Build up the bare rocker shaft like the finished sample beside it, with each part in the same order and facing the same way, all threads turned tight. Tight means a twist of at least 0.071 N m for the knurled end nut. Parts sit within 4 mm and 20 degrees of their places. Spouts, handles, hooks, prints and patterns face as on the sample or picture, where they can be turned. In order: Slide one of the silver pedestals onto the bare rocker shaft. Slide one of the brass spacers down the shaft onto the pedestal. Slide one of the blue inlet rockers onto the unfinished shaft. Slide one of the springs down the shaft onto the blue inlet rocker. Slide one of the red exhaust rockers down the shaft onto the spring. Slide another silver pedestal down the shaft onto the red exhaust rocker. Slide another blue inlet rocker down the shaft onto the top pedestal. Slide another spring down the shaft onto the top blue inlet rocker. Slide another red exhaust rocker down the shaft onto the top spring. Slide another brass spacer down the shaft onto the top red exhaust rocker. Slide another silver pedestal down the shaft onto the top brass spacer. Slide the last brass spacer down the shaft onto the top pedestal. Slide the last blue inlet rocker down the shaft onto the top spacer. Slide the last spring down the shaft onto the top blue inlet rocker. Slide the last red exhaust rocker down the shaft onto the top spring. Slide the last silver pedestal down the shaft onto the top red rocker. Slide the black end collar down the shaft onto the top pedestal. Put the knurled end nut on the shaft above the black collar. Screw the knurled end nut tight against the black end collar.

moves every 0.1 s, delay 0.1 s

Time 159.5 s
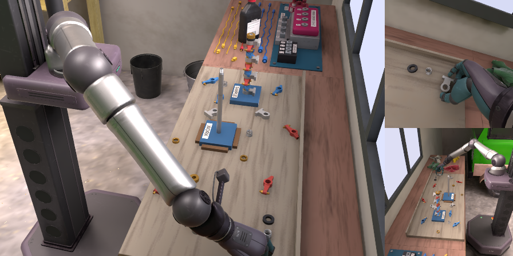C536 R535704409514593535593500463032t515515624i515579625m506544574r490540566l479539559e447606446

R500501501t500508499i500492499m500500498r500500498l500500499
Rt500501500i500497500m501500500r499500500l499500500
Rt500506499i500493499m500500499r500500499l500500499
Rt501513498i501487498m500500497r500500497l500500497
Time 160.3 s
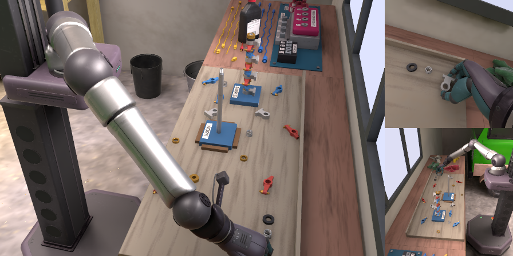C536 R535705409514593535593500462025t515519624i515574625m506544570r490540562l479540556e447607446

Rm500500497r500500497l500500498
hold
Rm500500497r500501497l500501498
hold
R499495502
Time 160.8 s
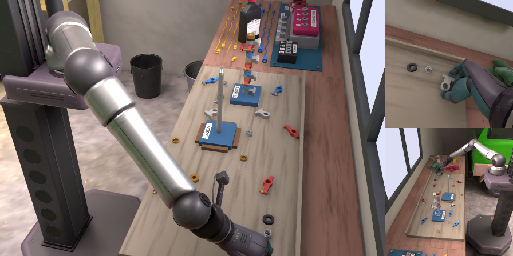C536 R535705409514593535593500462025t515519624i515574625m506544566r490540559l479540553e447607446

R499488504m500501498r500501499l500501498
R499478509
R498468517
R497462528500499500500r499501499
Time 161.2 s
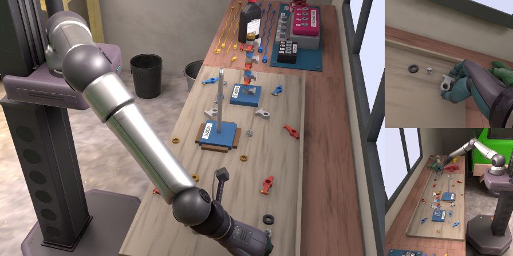C536 R535701411514593535593500463025t515519624i515574625m506545563r490542557l478542551e446601447

R496458539
R496458548500498500500
R496459555
R495461557500497500500
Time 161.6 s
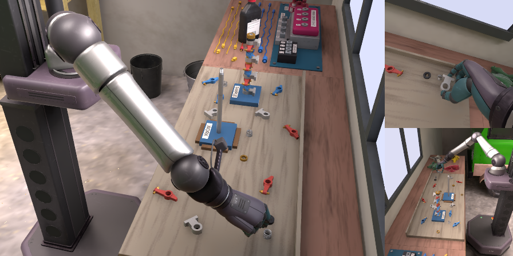C536 R534688422514593535593500463025t515519624i515574625m506545563r490542556l478542551e442587450

R494463559
R494465559501497500500
R495465560501496500500
R495466560500495500500
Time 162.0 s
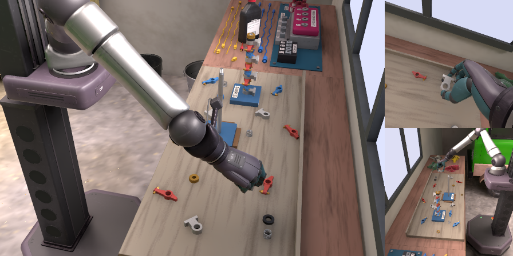C536 R533675443513593535594500466025t515519624i515574625m506545563r490542556l478542551e437571457

R495466560500494500500
R494468561500494500500
R493471562501495500500
R493473563501496500500
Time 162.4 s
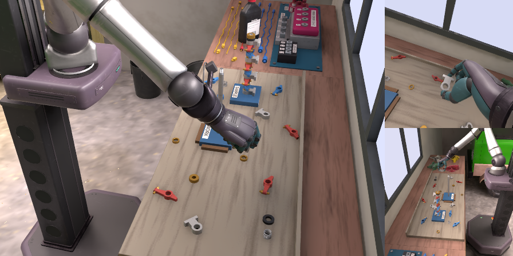C536 R531663464511593535596500472025t515519624i515574625m506545563r490542556l478542551e434558467

R493474564
R493475564500498500500
R492475564
R492476563500498500500
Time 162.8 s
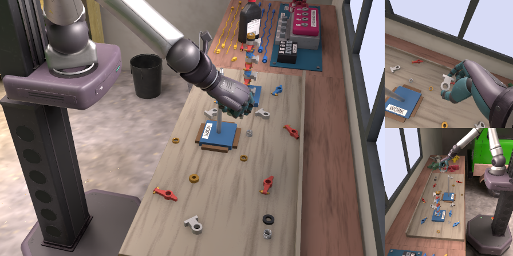C536 R528654486509593536597500475025t515519624i515574625m506545563r490542556l478542551e431548479

R492476563
R493477561
R493479556500499500500t500517496i502483496r500501500
R494483546
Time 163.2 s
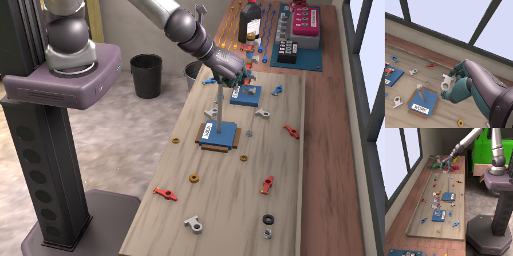C536 R526646508509593536597500477025t515519624i515574625m506545563r490542556l478542551e428540495

R495488536501499500500
R497492524501499500500
hold
R499498504
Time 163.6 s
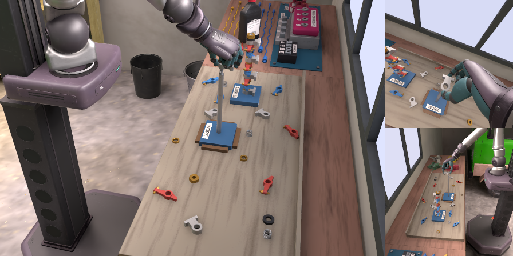C536 R524641523508593536598500478025t514519624i515574625m506545563r490543556l478542551e426536506

hold
hold
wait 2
R498500499
hold
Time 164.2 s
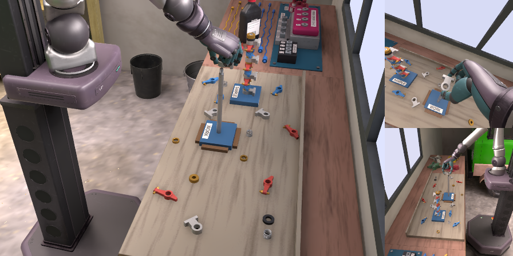C536 R524641524508593537598500478025t514519624i515574625m506545563r490543556l478542551e426536506

hold
R499499499
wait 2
R498501499
R498503498
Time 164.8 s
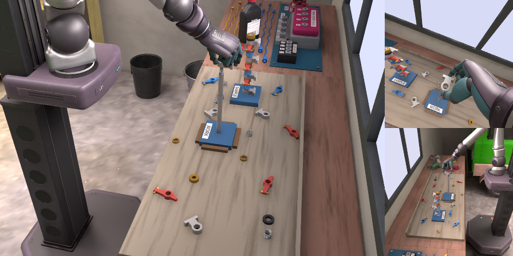C536 R524641523508593537598500478025t514519624i515574625m506545563r490543556l478542551e426536506

R498505498
R498507499
R499510500
R499513500
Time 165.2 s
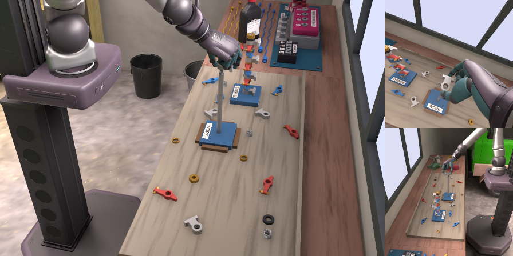C536 R524643523508593537598500478025t514519624i515574625m506545563r490543556l478542551e427537504

R499516500t502517497
R499518500
R499523500
R499530500
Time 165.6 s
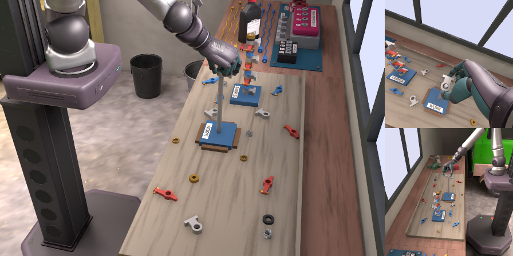C536 R523649523508593537598500478026t515519624i515573625m506545563r490543556l478542551e430539498

R499541500
R499550500
R499557500e537552441
R499559500e536560443
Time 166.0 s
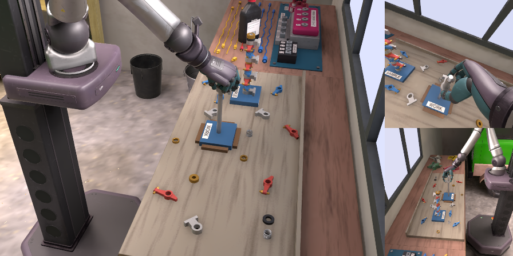C536 R523664523508593537598500478026t515519624i515573625m506545563r490543556l478542551e439548483

R499560500e533565449
R499559500e530567457
R499555500e525563466
R499548500e519556474
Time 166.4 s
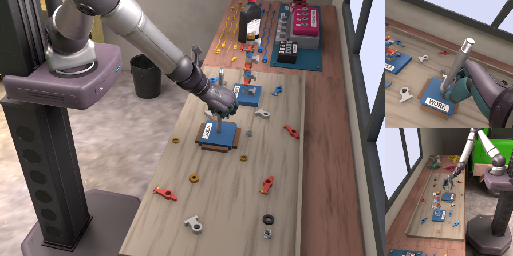C536 R523686523508593537598500478026t515519624i515573625m506545563r490543556l478542551e452570465

R499538500e513544483
R499527500e508532489
R499517500e505520494
R499509500e503512496
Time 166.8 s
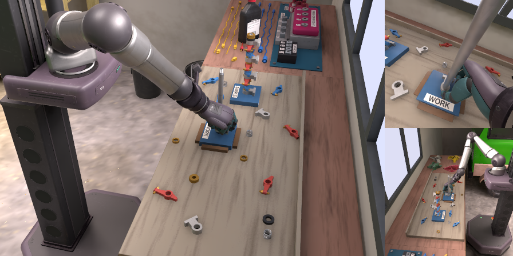C536 R523699523508593537598500478026t515519624i515573625m506545563r490543556l478542551e457587457

R499504500e502505499
Re501502500
hold
hold
Ri502484497
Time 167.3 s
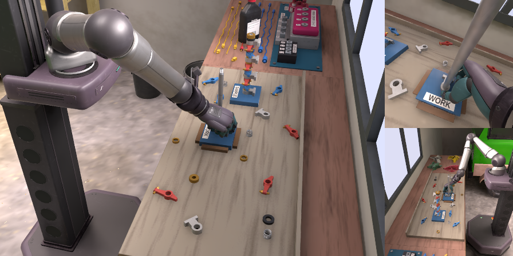C536 R523701523508593537598500478026t515519624i515573625m506545563r490543556l478542551e458590456

Rt501513498i501491499
Rt500499502i500505502m500500503r500499501l500500501
Rt500485502i499520501m500499506r500498504l501499503
Rt500473499i500526499m500500506r500497505
Rt500477498i500525497m500500506r500499505l501498507
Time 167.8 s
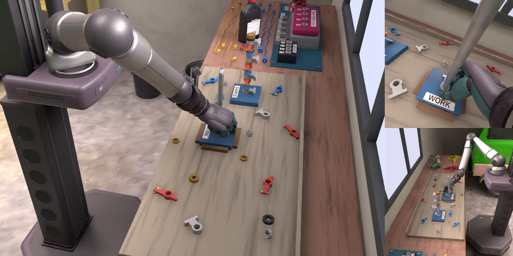C536 R523700523508593537598500478039t516511626i515587627m506544567r490541559l478541553e458590456

Rt499483497m500500506l500499504
Rt499491498r500500502
Rr500500502l500500502
Rr500500502
Rr500500502
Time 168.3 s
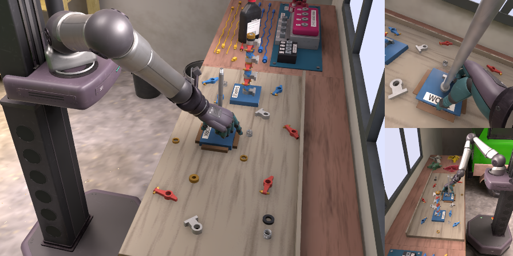C536 R523701523508593537598500478072t515488623i515606624m506544574r490540564l478540558e458590456

Rr500500502
Rt501503501i500494502l501499501
R499494500t501512502i500482499
R497487499500499500500
R491479497500498500500t500512500i500489493
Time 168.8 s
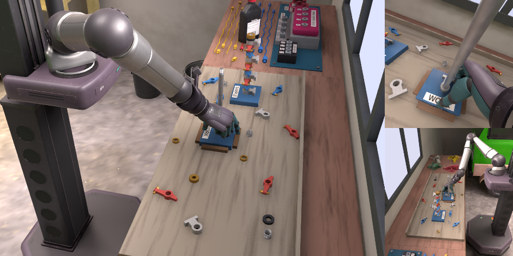C536 R523700523508593537598500478058t515495625i515592625m506544574r490540566l479539560e458590456

R482475494499496500500t500509496i501488484
R469478490499493500500t499510490i501489486
R457484487499489500500t500512483i501490491
R449493487499485501500t500510486i500498498
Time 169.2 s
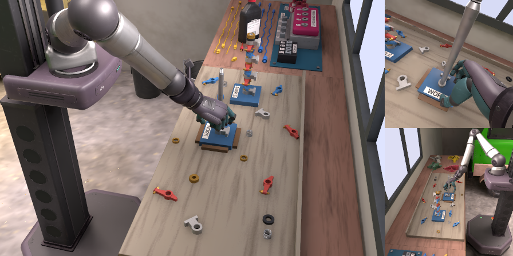C536 R516692520506593536599500484036t515509618i516576609m506544574r490540566l479539560e451581457

R447500489499481500500t501510491i500497499
R450507493499479500500t500500502i501496499l500500499
R453512497499478500500t501500500i500498500l500501500
R459518501499479500500t500501498i500498499l500500499
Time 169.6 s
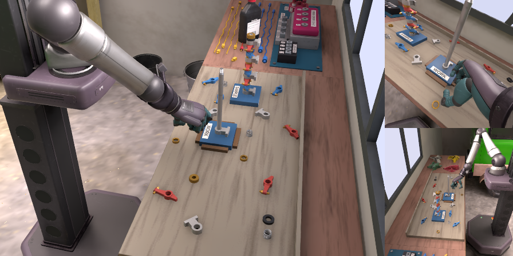C536 R496693516497594535599500510025t516517609i517571607m506544574r490540566l479539559e430580450

R465523503499481500500t500507496i500496499m500500498r500500498l500500498
R475524504499486500500t500502499i500501500m500500501r500499500l500499500
R485522503499491501500t500502500i500499500m500499500r500499500l500500501
R493515502i499503501m500500501r500500501
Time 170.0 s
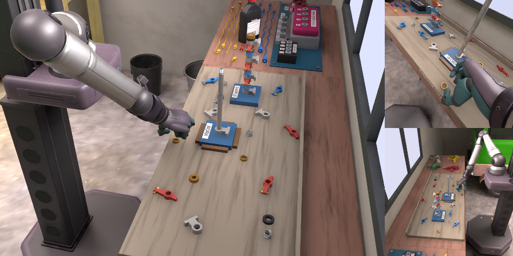C536 R486700517491594533596500528021t516522606i517570607m506544574r490540565l479539559e425587446

R497507501500498500500
Ri500502500
R499500500
hold
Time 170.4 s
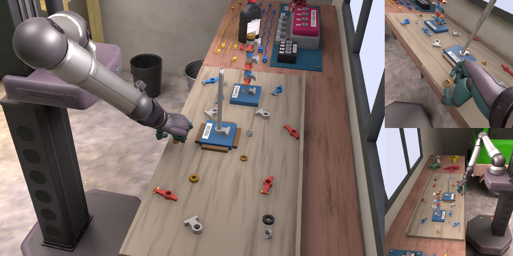C536 R485703517490594533595500530021t516522606i517572608m506544574r490540566l478539560e426590445

hold
R503504502
R507509503
R507514503
R505516502t501503500i500497500
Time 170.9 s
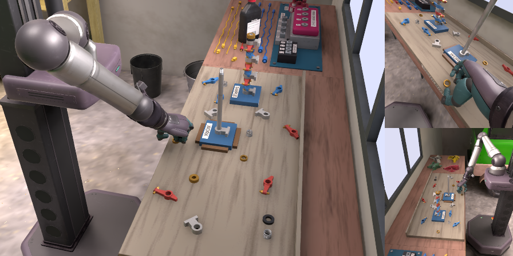C536 R487705518490594533595500530021t516522606i517572607m506544574r490540566l478539560e429593444

R501515502t501505500i500495500
R499513501
R499508501i500495500
hold
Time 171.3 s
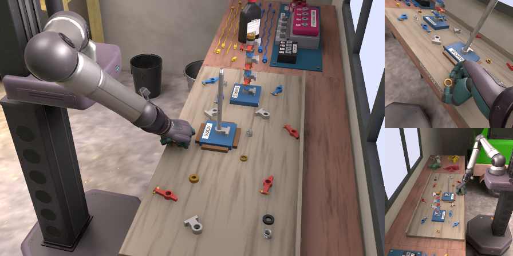C536 R487710518490594533595500530015t517526606i517568607m506544574r490540566l478539560e431597443

Rt500501501i501496501
Rt499497501i500496501
Ri500496501
Ri500495500
hold
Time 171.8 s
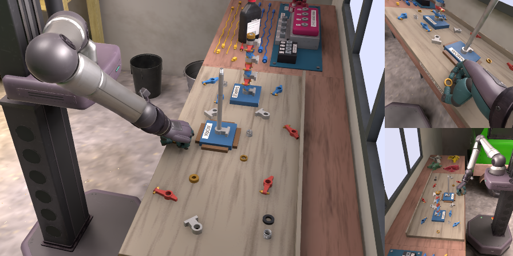C536 R488710518490594532595500530013t517526606i518563608m506544574r490540566l478539560e431598443

Ri500495500
Ri500500501
Rt499502500i500499499m500500498r500500498l500500498
Rt500502500m500500497r500500497l501500497
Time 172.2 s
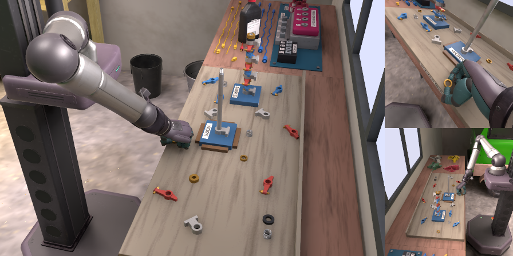C536 R488710518490594532595500530012t517525605i518560607m506544574r490540566l478539560e431598443

Ri500498500m500500497r500500497
Rm500500497r500500497l501501497
hold
Rm500500497r500501498
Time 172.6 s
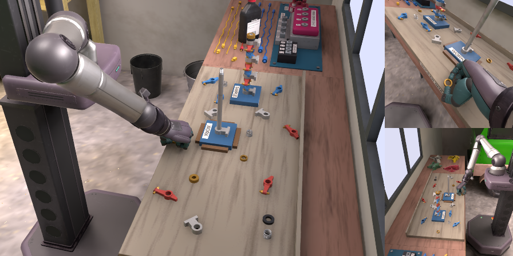C536 R487710518490594532595500530011t518527605i518561607m506544571r490540563l479539556e431598443

hold
R499499501
R499491501
R501480501
R504467501500499500500t500502500i501497499r500501499l500500499
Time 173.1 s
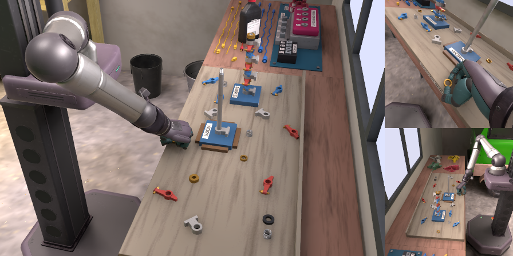C536 R487709518490594532595500530011t518526606i518560608m506544568r490541561l479540555e431597443

R508457501500498500500
R512448502500497500500
R516442502500496500500
R519439502500494500500
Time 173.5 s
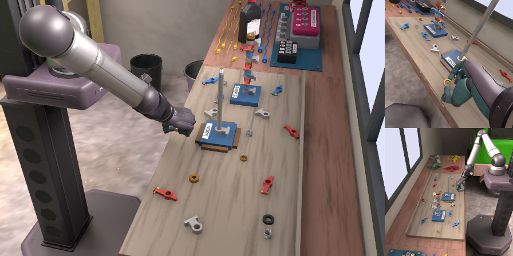C536 R490696518489594532595500532010t518527607i519560608m506544568r490541560l479540554e429583448

R521438502500494500500e490450533
R522438502500493500500
R523437503501493500500
R523437503501492500500
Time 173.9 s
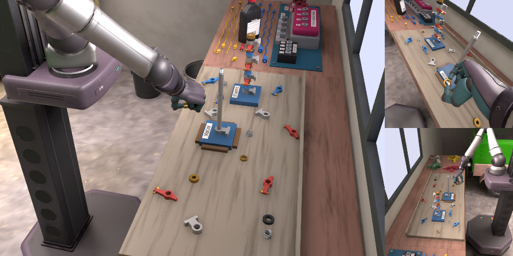C536 R497674519487594531592500539010t518527607i519560608m506544568r490542560l479540554e425564460

R525439503501491500500l500500501
R530444506501489500500
R535453509501488500500
R539466512500488500500
